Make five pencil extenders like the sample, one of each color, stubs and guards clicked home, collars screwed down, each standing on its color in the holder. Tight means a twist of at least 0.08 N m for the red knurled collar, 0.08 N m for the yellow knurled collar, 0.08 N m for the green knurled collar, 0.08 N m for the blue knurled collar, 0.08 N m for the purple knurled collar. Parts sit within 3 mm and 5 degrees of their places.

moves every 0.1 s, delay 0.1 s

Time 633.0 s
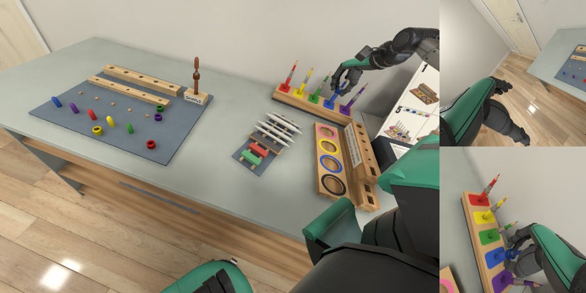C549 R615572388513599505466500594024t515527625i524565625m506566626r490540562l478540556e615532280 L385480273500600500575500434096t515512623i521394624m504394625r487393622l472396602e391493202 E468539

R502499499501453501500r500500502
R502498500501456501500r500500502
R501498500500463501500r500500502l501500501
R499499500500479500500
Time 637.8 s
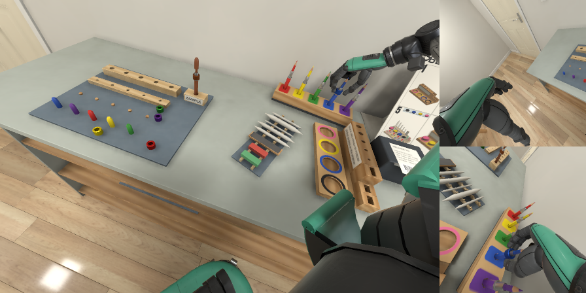C549 R616572388505599512414498550024t515528625i523565626m507567626r490540566l479539559e605531296 L384480273500600500575500434096t515512623i521394624m504394625r487393622l472396602e391493201 E468539

hold
R500500500500502500500t500506500i500494500m500494500
R499501500500505499500
R499501500500520499500t500506500i500494500m500493500
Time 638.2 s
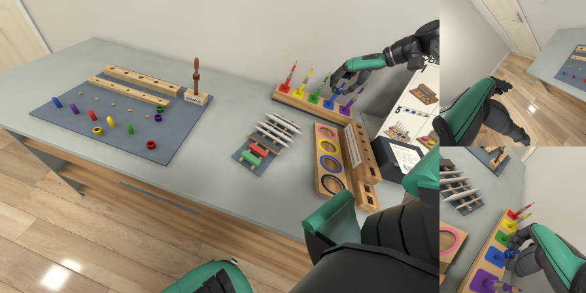C549 R615572388506599511415499553018t515530625i524562626m507563626r490540566l479539559e606532295 L384480273500600500575500434096t515512623i521394624m504394625r487393622l472396602e391493201 E468539

R499501500500536500500t500503499i500498499m500498499
R500501499500545500500t501508498i499497499m500497498r500500499l500500499e521503462
R499501500501549500500t502513496i499495498m499495497r500500497l500500497
R499501501501550499500i499494498m499494497
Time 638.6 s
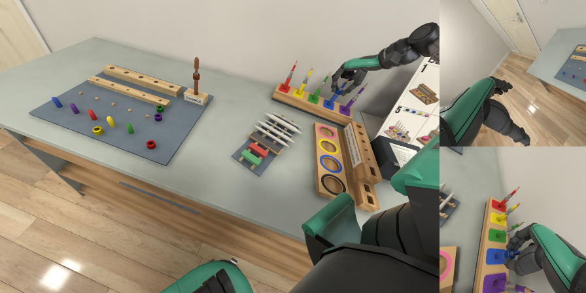C549 R615572388511599505460500592016t514531625i524562626m507562626r490540565l479539558e614532281 L385480273501600500575499434096t515512623i521394624m504394625r487393622l472396602e391493202 E468539

R499500501501550499500r500500497e504497491
R500500502501551500500r500500497l501501498
R500500502501552500500t504511497m500493497l501501498
R500500501500553499500r500500497l501501498
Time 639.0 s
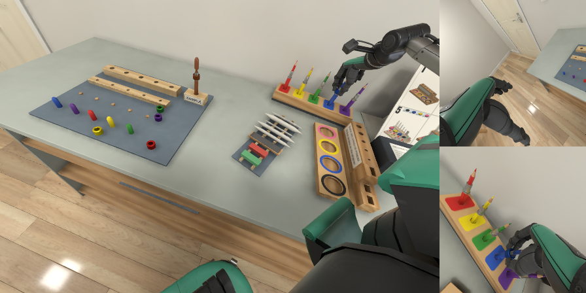C549 R615573388510599497531500595015t513532624i524561625m506563626r490540561l479540555e614531282 L385480273500600500575500434096t515512623i521394624m504394625r487393622l472396602e391493201 E468539

R500500501499553499500r500500497l500500498
R502499501499553499500
R502499500500553499500m500491497r500501497l500500498
R501499499500542498500
